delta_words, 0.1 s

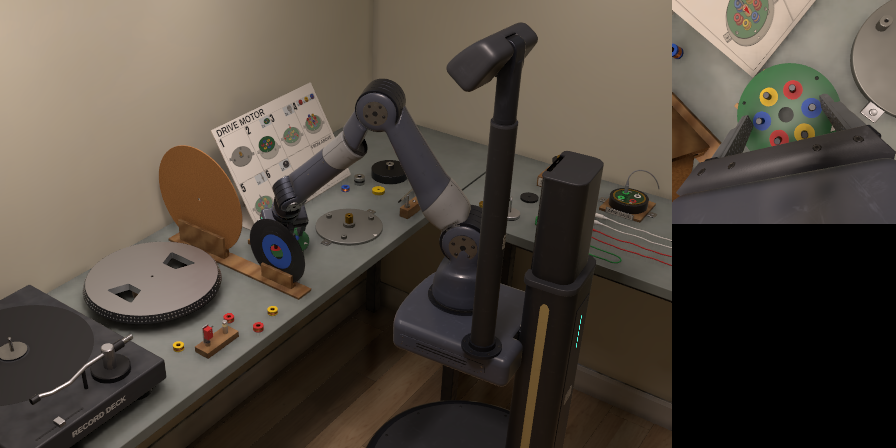R -151 1226 1989, -16 84 52, 95 0 30, 99. Base. Camera 1261, 0 51 86, 100 0 0

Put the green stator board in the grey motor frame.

R right 0 close 23
